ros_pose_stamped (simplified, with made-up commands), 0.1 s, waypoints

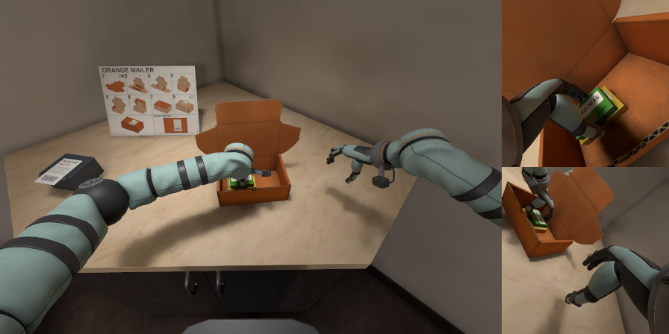R 493 -252 152, 18 10 -98, 85 49 20, 60, tips 13 3 105, 18 76 106, 3 76 105. L 557 31 40, 0 0 -100, -99 -11 0, 61, tips 13 -3 105, 18 -76 106, 3 -76 105. Base. Head 0 41. Camera 106 -2 542, 72 0 -70, 0 -100 0
right_pose: {position: {x: 0.4931, y: -0.2522, z: 0.1520}, orientation: {x: 0.498, y: 0.862, z: 0.086, w: 0.052}}
right_gripper: {position: 0.0597}
right_thumb: {thumb_x: 0.0127, thumb_y: 0.0033, thumb_z: 0.1049}
right_index: {index_x: 0.0176, index_y: 0.0756, index_z: 0.1056}
right_middle: {middle_x: 0.0035, middle_y: 0.0756, middle_z: 0.1052}
left_pose: {position: {x: 0.5570, y: 0.0305, z: 0.0403}, orientation: {x: 0.745, y: -0.667, z: -0.001, w: 0.000}}
left_gripper: {position: 0.0607}
left_thumb: {thumb_x: 0.0129, thumb_y: -0.0027, thumb_z: 0.1047}
left_index: {index_x: 0.0176, index_y: -0.0759, index_z: 0.1055}
left_middle: {middle_x: 0.0032, middle_y: -0.0761, middle_z: 0.1053}
base: {forward: 0.0000, left: 0.0000, turn_left: 0.000}
head: {pan: 0.000, tilt: 0.717}

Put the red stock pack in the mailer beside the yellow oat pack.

right_pose: {position: {x: 0.4931, y: -0.2519, z: 0.1521}, orientation: {x: 0.496, y: 0.863, z: 0.085, w: 0.052}}
right_gripper: {position: 0.0589}
right_thumb: {thumb_x: 0.0127, thumb_y: 0.0036, thumb_z: 0.1045}
right_index: {index_x: 0.0175, index_y: 0.0755, index_z: 0.1057}
right_middle: {middle_x: 0.0035, middle_y: 0.0753, middle_z: 0.1053}
left_pose: {position: {x: 0.5571, y: 0.0304, z: 0.0517}, orientation: {x: 0.750, y: -0.662, z: -0.001, w: 0.001}}
left_gripper: {position: 0.0644}
left_thumb: {thumb_x: 0.0129, thumb_y: -0.0005, thumb_z: 0.1046}
left_index: {index_x: 0.0176, index_y: -0.0777, index_z: 0.1055}
left_middle: {middle_x: 0.0033, middle_y: -0.0779, middle_z: 0.1053}
base: {forward: 0.0002, left: -0.0003, turn_left: 0.000}
head: {pan: -0.010, tilt: 0.712}
